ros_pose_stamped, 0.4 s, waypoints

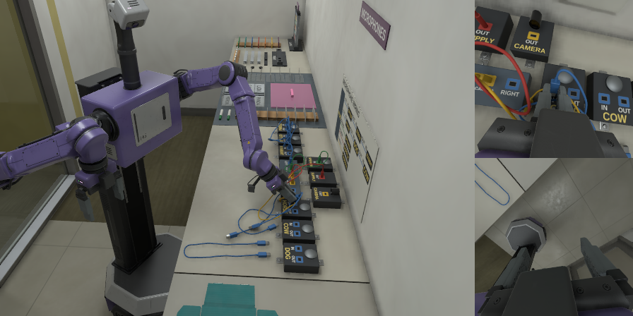R 346 -429 290, 0 0 -100, 0 -100 0, 94. L 657 133 68, 58 31 -75, 47 -88 0, 15. Base. Camera 1071 -911 951, -44 71 -54, 85 53 0
right_pose: {position: {x: 0.3461, y: -0.4286, z: 0.2900}, orientation: {x: 1.000, y: 0.000, z: 0.001, w: 0.000}}
right_gripper: {position: 0.0940}
left_pose: {position: {x: 0.6571, y: 0.1325, z: 0.0682}, orientation: {x: -0.909, y: -0.225, z: -0.342, w: 0.084}}
left_gripper: {position: 0.0146}
base: {forward: 0.0000, left: 0.0000, turn_left: 0.000}

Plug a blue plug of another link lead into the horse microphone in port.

right_pose: {position: {x: 0.3460, y: -0.4284, z: 0.2902}, orientation: {x: 1.000, y: 0.000, z: 0.001, w: 0.000}}
left_pose: {position: {x: 0.6562, y: 0.1332, z: 0.0692}, orientation: {x: -0.905, y: -0.236, z: -0.348, w: 0.056}}
left_gripper: {position: 0.0003}
